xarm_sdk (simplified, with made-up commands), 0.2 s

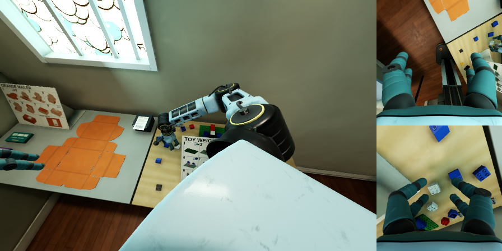R 410 -276 871, 0 0 -100, 100 -10 0, 44, tips 19 -30 131, 19 30 131, -19 30 131, -19 -30 131. L 458 152 1266, 0 0 -100, 0 -100 0, 112, tips 19 66 131, 19 -66 131, -19 -66 131, -19 66 131. Base. Head -52 54. Camera 99 -59 1563, 36 -46 -81, -79 -62 0
right.set_servo_cartesian([410.5, -275.8, 870.9, 179.9, -0.1, 84.5])
right.set_gripper_position(338)
right.move_thumb(18.7, -30.2, 130.9)
right.move_index(18.6, 30.3, 131.0)
right.move_middle(-18.6, 30.1, 131.2)
right.move_ring(-18.6, -30.3, 131.1)
left.set_servo_cartesian([458.1, 152.3, 1266.3, -179.9, 0.1, 0.0])
left.set_gripper_position(850)
left.move_thumb(18.6, 66.1, 131.0)
left.move_index(18.6, -66.1, 131.1)
left.move_middle(-18.6, -66.1, 131.1)
left.move_ring(-18.6, 66.1, 131.0)
base.move(0.0, 0.0, 0.0)
head.move(-51.9, 53.9)

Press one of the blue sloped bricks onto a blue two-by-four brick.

right.set_servo_cartesian([425.7, -213.3, 854.7, 180.0, -0.1, 110.0])
right.set_gripper_position(340)
right.move_thumb(18.9, -29.9, 131.2)
right.move_index(18.6, 29.9, 131.2)
right.move_middle(-18.6, 29.9, 131.3)
right.move_ring(-18.6, -30.1, 131.2)
left.set_servo_cartesian([458.0, 152.5, 1266.2, -180.0, 0.1, 0.0])
head.move(-51.8, 53.9)
